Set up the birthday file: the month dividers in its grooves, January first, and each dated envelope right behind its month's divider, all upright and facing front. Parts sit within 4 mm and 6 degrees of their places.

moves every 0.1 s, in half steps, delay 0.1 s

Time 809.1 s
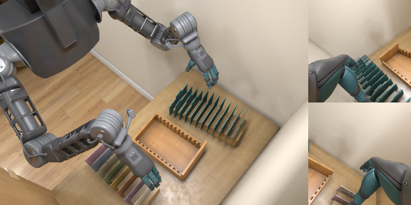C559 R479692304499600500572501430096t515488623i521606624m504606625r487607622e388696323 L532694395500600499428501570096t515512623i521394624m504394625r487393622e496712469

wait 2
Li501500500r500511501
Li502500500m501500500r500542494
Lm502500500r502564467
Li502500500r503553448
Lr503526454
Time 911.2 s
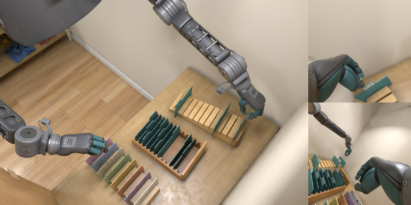C559 R443688321550587501587450501009t515534624i524559625m506559626r490540566e328646371 L576708360505600496419506558008t515465624i523442625m506441626r490460566e504654451

L500514500
L500530500
L502548502
L502554500
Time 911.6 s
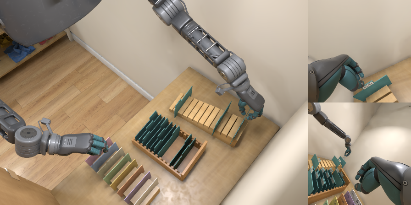C559 R443688321550587501587450501009t515534624i524559625m506559626r490540566e328646371 L576712360505600496419506558008t515465624i523442625m506441626r490460566e503655450

L502544502
L500524500t500496500i500504500m500506499
L500510500
L500506500i500504500m500505500
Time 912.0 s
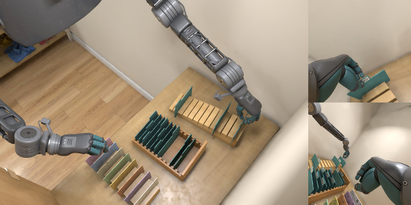C559 R443688321550587501587450501009t515534624i524559625m506559626r490540566e328646371 L577719360505600496419506558007t515464624i524442625m506442625r490460566e503655448

Lt500496500i500504500m500504500
Lt500501500i500504500m500499500
Lt501497499i500501500m500501499
Lt501493497i499501499m500503498r500500498
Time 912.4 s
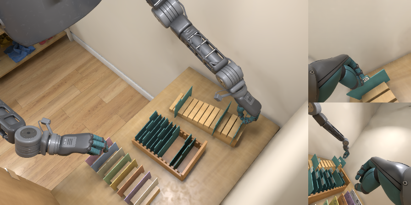C559 R443688321550587501587450501009t515534624i524559625m506559626r490540566e328646371 L577720360505600496419506558001t515462625i524447626m506446625r490460566e503655448

Lt502487496i499503498m499505498r500500497
Lt501489496
L500488500t501490497m499505498r500500497
L498466500i499505498m500506497r500500497
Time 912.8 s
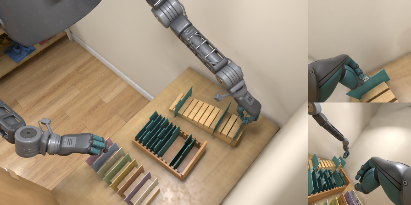C559 R443688321550587501587450501009t515534624i524559625m506559626r490540566e328646371 L576720360505600497419506558000t515460624i524446625m506447625r490460563e503655448

L496440499
L492418499r500500497
L481406495
L461408492
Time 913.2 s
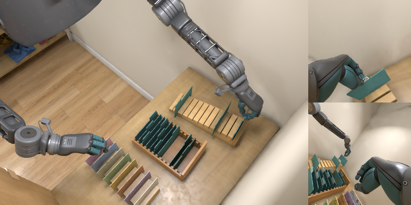C559 R443688321550587501587450501009t515534624i524559625m506559626r490540566e328646371 L575706360505600496419507558000t515460624i524447625m506447625r490460560e503655452

L435424488498502502500r500499498
L415442485495502503500
L404464481495504505500
L396482480495504505500r500499498e464514511
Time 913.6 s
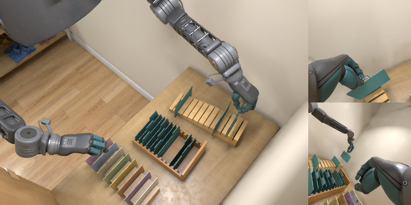C559 R443688321550587501587450501009t515534624i524559625m506559626r490540566e328646371 L561692357504600494419507558000t515460624i524447625m506447625r490459557e498657455

L394496480497504504500
L394506480495502503500
L396516478495504503500
L398522480495504503500
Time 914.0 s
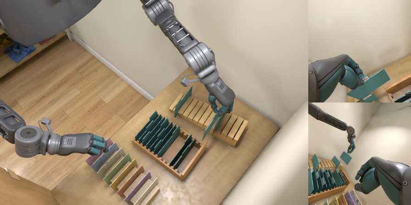C559 R443688321550587501587450501009t515534624i524559625m506559626r490540566e328646371 L539691353501600491420507560000t515460624i524447625m506447625r490458556e488660457

L398526480495504503500
L398530480495502505500
L406532482495502503500
L420532484498502502500
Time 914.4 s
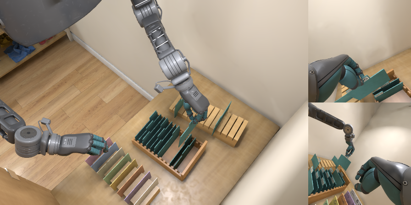C559 R443688321550587501587450501009t515534624i524559625m506559626r490540566e328646371 L518697349498599488421506562000t515460624i524447625m506447625r490458556e477663457

L439526489500502502500e475502502
L461518492e495500503
L480512497e506500503
L492506499e504500503
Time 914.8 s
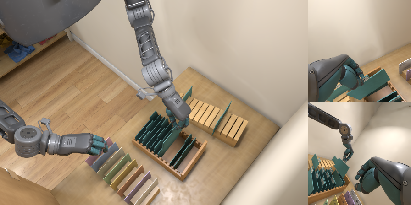C559 R443688321550587501587450501009t515534624i524559625m506559626r490540566e328646371 L507702346498599487422506562000t515460624i524447625m506447625r490458556e474663457

hold
hold
L500500500
hold
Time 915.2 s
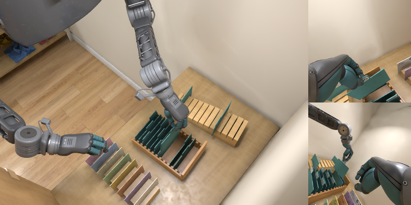C559 R443688321550587501587450501009t515534624i524559625m506559626r490540566e328646371 L506702346497599487422506562000t515460624i524447625m506447625r490458556e474663457

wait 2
L502514500500500498500
L504532503501502496500
L502552502
L502562500
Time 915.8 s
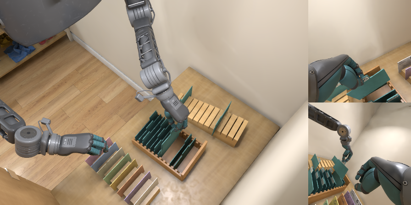C559 R443688321550587501587450501009t515534624i524559625m506559626r490540566e328646371 L506706347499599487423507563000t515460624i524447625m506447625r490458556e474663458

L500568498
L500564500
L502550502
L502534502e504500499
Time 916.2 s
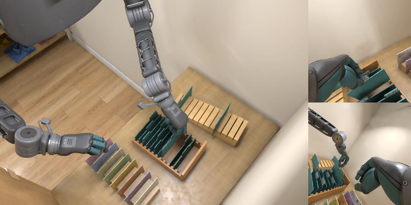C559 R443688321550587501587450501009t515534624i524559625m506559626r490540566e328646371 L506720347499599488423507563000t515460624i524447625m506447625r490458556e472663457

L498528498503500496500e515500492
L495532493507500493500e523500483
L492538489511500492500e527500472
L490540486511500492500e525498465
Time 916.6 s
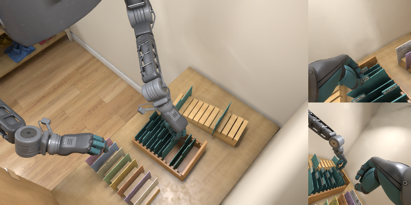C559 R443688321550587501587450501009t515534624i524559625m506559626r490540566e328646371 L506727346502600491423507564000t515460624i524447625m506447625r490458556e476663454

L494534489509500493500e521498471
L497526495e515498482
L498516500502500498500e509500491
hold
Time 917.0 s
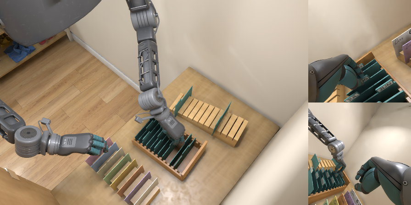C559 R443688321550587501587450501009t515534624i524559625m506559626r490540566e328646371 L505733344505600496423507564000t515460624i524447625m506447625r490458556e479663450

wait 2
Lt500495499i499502500m500503499
Lt500501500i500501500m500501500
L500500500t500502500i500498500m500498500
Lt500503500i500496500m500496500
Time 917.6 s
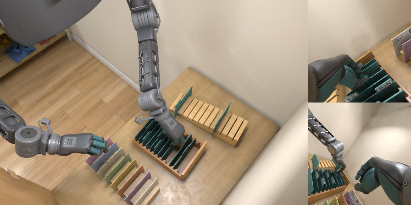C559 R443688321550587501587450501009t515534624i524559625m506559626r490540566e328646371 L505733344506600497423507564001t515462624i524447625m507447625r490458556e480663450

Li500496500
hold
Lt500501500m500498500r500501504
Li500499500m500498500r500502506
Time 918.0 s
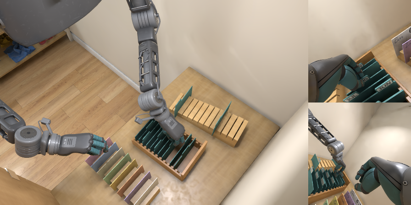C559 R443688321550587501587450501009t515534624i524559625m506559626r490540566e328646371 L505733344506600497423507564006t514464624i524443625m507443625r490458556e480663450

Lt500501500i500499500r500503507
Lr500501506
L500488500i500499500r500500504
L500470502r500499503
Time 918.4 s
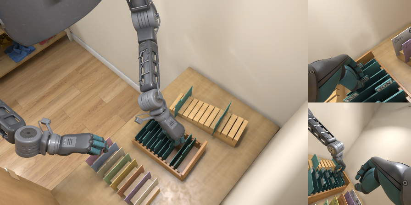C559 R443688321550587501587450501009t515534624i524559625m506559626r490540566e328646371 L505733344506600496423507564008t514465624i524442625m507441625r490460564e480663450

L500452502
L498442500
L500450500
L502472500
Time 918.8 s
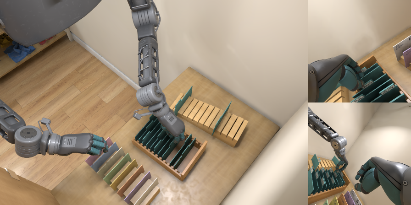C559 R443688321550587501587450501009t515534624i524559625m506559626r490540566e328646371 L504722344506600496423507564008t515465624i524441625m507441625r490460566e480663452

hold
hold
hold
L500502502
L500504510500498502500
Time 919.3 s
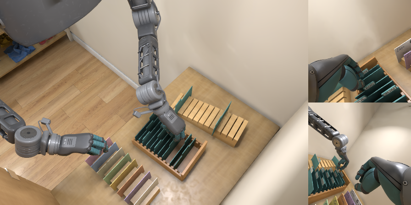C559 R443688321550587501587450501009t515534624i524559625m506559626r490540566e328646371 L505721344506600496423507564008t515465624i524441625m507441625r490460566e480663452

L502508527499498504500e490500525
L503512547499496506500e478498541
L504516565499496506500e467496558
L510516580497494506500e459492571
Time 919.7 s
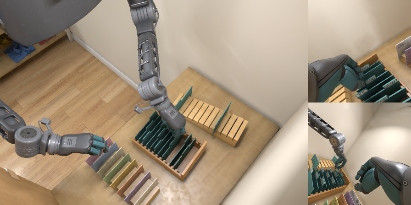C559 R443688321550587501587450501009t515534624i524559625m506559626r490540566e328645371 L505723353502600496422504562008t515465624i524441625m507441625r490460566e476662460

L516514595497494504500e455488580
L517510604500494502500e453482584
L519506604500494498500e455476580
L520500598501494496500e459472573
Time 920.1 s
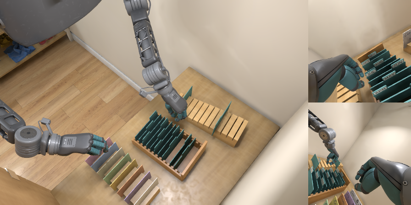C559 R443688321550587501587450501009t515534624i524559625m506559626r490540566e328646371 L509725374501600495419504559008t515465624i524441625m507441625r490460566e467659477

L519496588501496496500e464470563
L515494573503498496500e472474550
L511494550503500496500e480480535
L506496527
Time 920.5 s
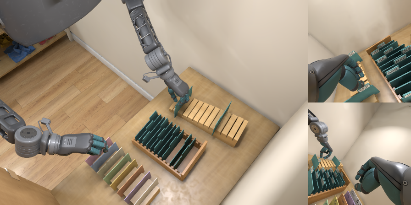C559 R443688321550587501587450501009t515534624i524559625m506559626r490540566e328646371 L512724389504600496418506557008t515465624i524441625m507441625r490460566e461653488

L503498509500500498500
L500500502
hold
hold
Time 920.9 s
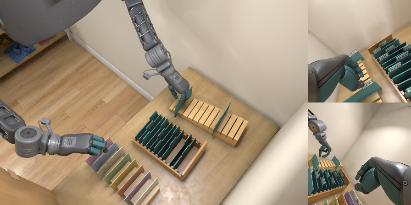C559 R443688321550587501587450501009t515534624i524559625m506559626r490540566e328646371 L512724390505600496418506557008t515465624i524441625m507441625r490460566e461653489

L498522500
L498540502500502500500
L498540502
L500526500t500495500i500504500m500505500
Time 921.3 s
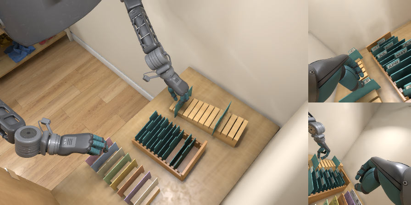C559 R443688321550587501587450501009t515534624i524559625m506559626r490540566e328646371 L512730391505600497419506558008t515465624i524441625m507441625r490460566e460653487

L500514498
L500508500i500505500m500505500
L500502500t500496500i500505500m500505500
Lt500501500i500505500m499500500
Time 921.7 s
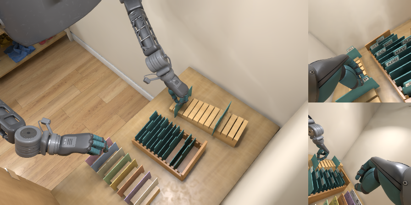C559 R443688321550587501587450501009t515534624i524559625m506559626r490540566e328646371 L512732391505600496419506558001t515461625i524445625m507446626r490460566e460654487

Lt501496498i499501499m499502499
Lt501491497i499501499m499503498r500500498
Lt502486495i499502498m500505497r500500497
Lt502488496i499504498
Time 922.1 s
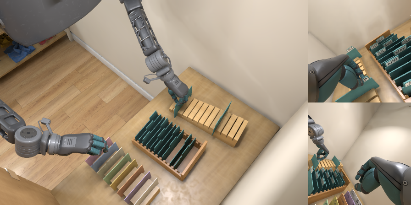C559 R443688321550587501587450501009t515534624i524559625m506559626r490540566e328646371 L512732391505600496419506558000t515460624i524446625m506446625r490460564e460654487

L500496500i499505498m500506497r500500497
L500476500r500500497
L498450498
L497422491r500500497
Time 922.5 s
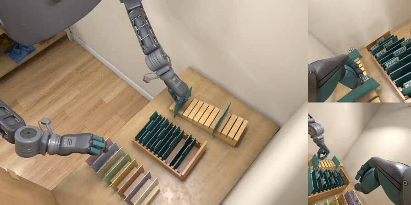C559 R443688321550587501587450501009t515534624i524559625m506559626r490540566e328646371 L512727390505600496419506558000t515459624i524446625m507446625r490460561e460653488

L495406479e511496508
L493406454500502502500e516510486
L490416430498502502500t501490496r500499498e515524458
L486434409495504503500
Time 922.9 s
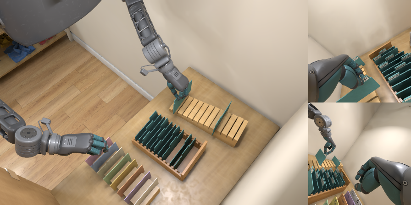C559 R443688321550587501587450501009t515534624i524559625m506559626r490540566e328646371 L510708382504600495419506559000t515459624i524446625m507446625r490459558e462655485

L483450398495504503500
L484466390495504503500t501490497r500499498
L483474386495504503500e527530401
L481484386495504503500e560520408
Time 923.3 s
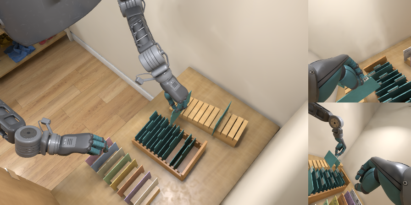C559 R443688321550587501587450501009t515534624i524559625m506559626r490540566e328646371 L507701362502600492420506560000t515460624i524446625m507447625r490458556e463660471

L482492390495504503500e582510413
L486500403e579500421
L490504420498502502500e565494429
L491504442e544494448
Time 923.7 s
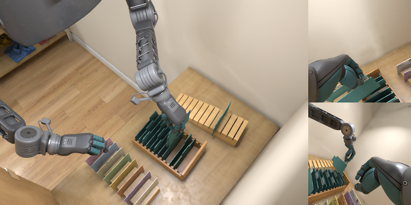C559 R443688321550587501587450501009t515534624i524559625m506559626r490540566e328646371 L504700341500600490422506562000t515459624i524446625m507446625r490458556e477663453

L494504463e527496468
L496504483e512498486
hold
hold
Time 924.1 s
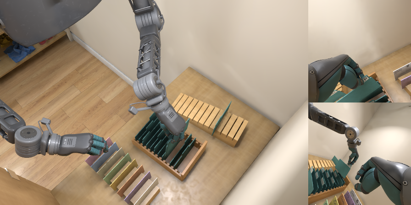C559 R443688321550587501587450501009t515534624i524559625m506559626r490540566e328646371 L503701334499599489422506562000t515459624i524446625m507446625r490458556e484662445

hold
hold
hold
hold
hold
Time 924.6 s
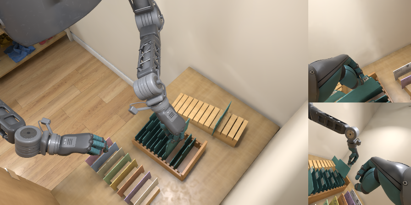C559 R443688321550587501587450501009t515534624i524559625m506559626r490540566e328646371 L503701334499599489422506562000t515459624i524446625m507446625r490458556e484662445

hold
L502500500
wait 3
L500512500498502498500
L500528498498504498500
L500550500
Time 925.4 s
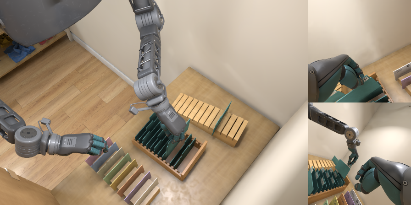C559 R443688321550587501587450501009t515534624i524559625m506559626r490540566e328646371 L503703334500599489423507563000t515459624i524446625m507446625r490458556e484662446

L500562498
L500568500
L500564500
L502550502
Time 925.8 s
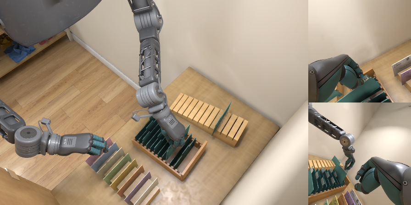C559 R443688321550587501587450501009t515534624i524559625m506559626r490540566e328646371 L503716333500599489423507564000t515459624i524446625m507446625r490458556e482662446

L502536502
L498532498503502496500
L493536491507502493500
L490542486511500492500
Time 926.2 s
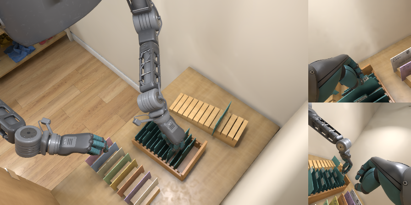C559 R443688321550587501587450501009t515534624i524559625m506559626r490540566e328646371 L503724333502600491424507564000t515459624i524446625m507446625r490458556e481663443

L490544486511498492500e492498458
L494538489509500493500
L497530493
L500516498502500498500
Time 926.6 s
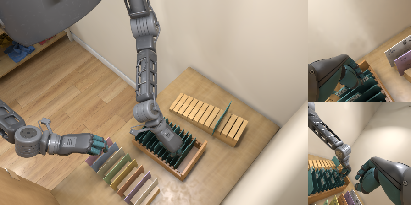C559 R443688321550587501587450501009t515534624i524559625m506559626r490540566e328646371 L501732331506600497424506565000t515460624i524446625m507447625r490458556e480662437

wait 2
Lt500492497i499503499m499504498r500499500
Lt500497499i500501499m500501499
Lt500501500i500499500m500499500r500501500
Lt500503500i500497500m500497500r500501500
Lt500504500i500496500m500496500
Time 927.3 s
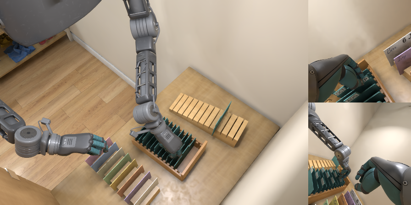C559 R443688321550587501587450501009t515534624i524559625m506559626r490540566e328646371 L501733331506600498424506565001t515462624i524445625m507445625r490458556e479662436

hold
hold
Lm500498500r500501504
Lr500501507
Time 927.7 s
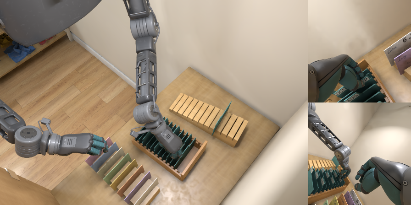C559 R443688321550587501587450501009t515534624i524559625m506559626r490540566e328646371 L501733331507600498424506565007t515465624i524442625m507442625r490458556e479662436

Lr500501508
L498494500r500501506
L498476500
L500462500r500500502
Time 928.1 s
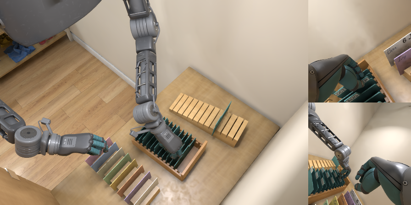C559 R443688321550587501587450501009t515534624i524559625m506559626r490540566e328646371 L501731331506600498424506565008t515465624i524442625m507441625r490460565e479662437

L502470500
Lt500501500
hold
hold
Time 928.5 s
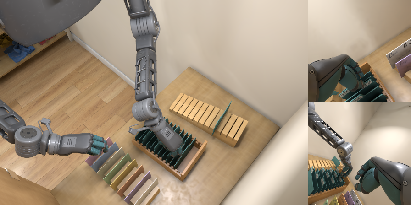C559 R443688321550587501587450501009t515534624i524559625m506559626r490540566e328646371 L501727331507600498424506565009t515465624i524442625m507441625r490460566e480662438

L504500503
L524500514502498502500
L561498536503494507500e518498527
L602490558503492507500e526498544
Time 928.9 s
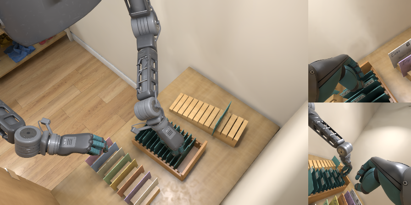C559 R443688321550587501587450501009t515534624i524559625m506559626r490540566e328646371 L507727334505600499423504563009t515466624i524442625m507441625r490460566e482662440

L632478577501492506500e533494560
L648464589499492504500e538490569
L652448592498494502500e538486569
L637442585496496497500e535484562
